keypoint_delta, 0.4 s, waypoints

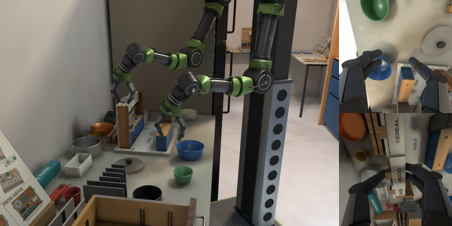R -222 402 1388, 2 100 0, 99 -2 -16, 34, tips 0 -26 145, 12 25 146, -12 25 146. L 3 489 1151, 0 100 0, -99 0 16, 58, tips 0 38 145, 12 -37 147, -12 -37 147. Base. Camera 640, 0 32 95, 100 0 0

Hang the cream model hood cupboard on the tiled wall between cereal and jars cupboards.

R501510500514499497485499502t500515496i500485496m500485496 L500500500496500501505500499t500500500i500500500m500500500 B500500500
